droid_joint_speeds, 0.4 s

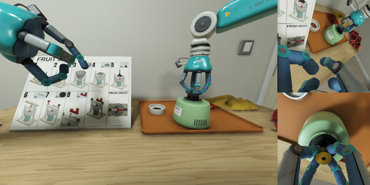R joints 102 59 -96 94 -72 76 -15, 497 -237 125, 0 0 -100, -40 -91 0, 17, tips 0 -15 121, 15 0 122, 0 15 121, -15 0 121. L joints 74 81 -64 142 -119 30 40, 393 106 217, 45 -76 -47, 23 -41 88, 6, tips 0 0 123, 19 0 91, 0 -19 91, -19 0 91. Torso joints 404. Base. Camera 170 -6 207, 97 -7 -24, -7 -100 0

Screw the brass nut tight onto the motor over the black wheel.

[0.14, -0.02, -0.22, 0.00, 0.11, -0.14, 1.85, 0.98, 0.000, 0.000, 0.000, 0.000, 0.000, 0.000, 0.000, 0.000, 0.000, 0.000, 0.000, 0.000, 0.00, 0.00, 0.00, 0.00, 0.00, 0.00, 0.00, 0.96, 0.000, 0.000, 0.000, 0.000, 0.000, 0.000, 0.000, 0.000, 0.000, 0.000, 0.000, 0.000, -0.001, 0.000, 0.000, 0.000]
